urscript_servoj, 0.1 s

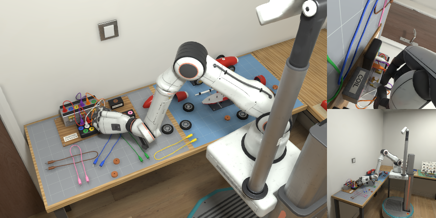R joints -46 51 112 42 -73 -64, 641 408 79, 94 -19 -29, 21 98 3, 0, tips 25 60 154, 25 86 156, 9 64 89, -14 60 80, -31 60 72. Torso joints 579. Base. Camera -434 764 1269, 58 -36 -73, -54 -84 -1
servoj([-0.7948, 0.8972, 1.9610, 0.7281, -1.2806, -1.1096])
rq_move(255)
set_thumb([0.025, 0.060, 0.154])
set_index([0.025, 0.086, 0.156])
set_middle([0.009, 0.064, 0.089])
set_ring([-0.014, 0.060, 0.080])
set_little([-0.031, 0.060, 0.072])
set_torso([0.579])
set_base([0.000, 0.000, 0.0000])

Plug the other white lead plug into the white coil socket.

servoj([-0.7935, 0.9136, 1.9521, 0.7254, -1.2874, -1.1010])
rq_move(254)
set_thumb([0.026, 0.068, 0.150])
set_index([0.026, 0.078, 0.153])
set_base([0.000, 0.000, -0.0001])
